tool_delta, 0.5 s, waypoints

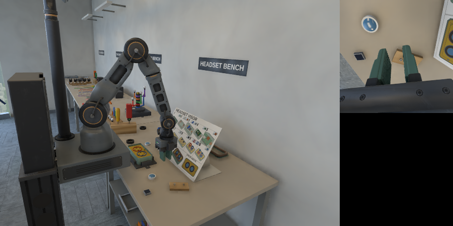R 3 493 881, -1 100 1, 84 0 55, 23. Base. Camera 610, 1 29 96, 100 -5 0

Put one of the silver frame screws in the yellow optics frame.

R418504532500500562500 B500500500
